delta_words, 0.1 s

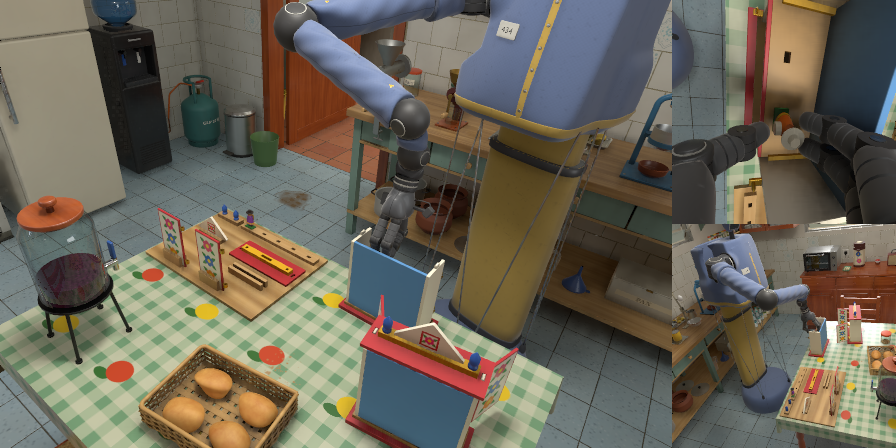R 171 702 948, -14 97 -21, -54 -25 -80, 30, tips 0 -27 176, 15 25 178, -15 27 178. Base. Camera 880, 3 55 84, 100 -6 0

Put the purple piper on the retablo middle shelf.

R right 5 up 27 away 5 tipnear 1 ccw 1 tipleft 1 open 1t500500500i500501500m500499500 B500500500
